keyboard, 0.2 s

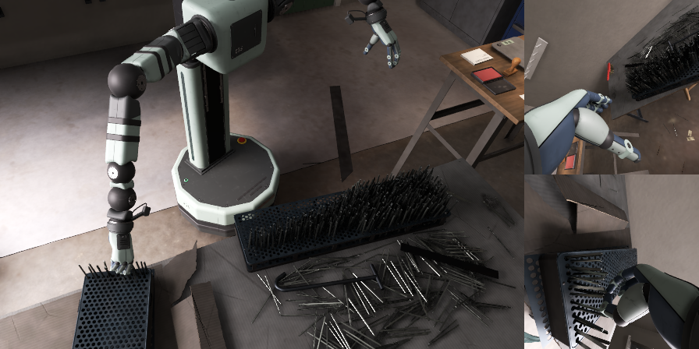R -349 1029 528, -43 88 -21, 46 2 -89, 0, tips 15 32 91, 17 45 92, 6 37 56, -8 35 49. L 402 752 1138, 0 100 0, -73 0 68, 81, tips 13 10 103, 18 -89 104, 3 -89 105, -11 -90 102. Base. Camera 1161, 3 76 65, 100 -4 0

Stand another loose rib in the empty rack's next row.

R> thumb 0 -2 0 index 0 3 0
